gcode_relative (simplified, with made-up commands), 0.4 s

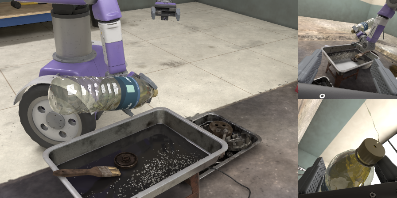R 435 -546 484, 54 -82 17, 56 51 65, 88. L 403 73 557, 20 -98 -7, -98 -20 4, 94. Camera 618 -1321 907, -18 86 -47, 98 21 1

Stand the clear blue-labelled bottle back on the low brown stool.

T1 G91 G1 X10.5 Y14.3 Z0.4 A11.6 B-7.3 C-0.8 S83.2
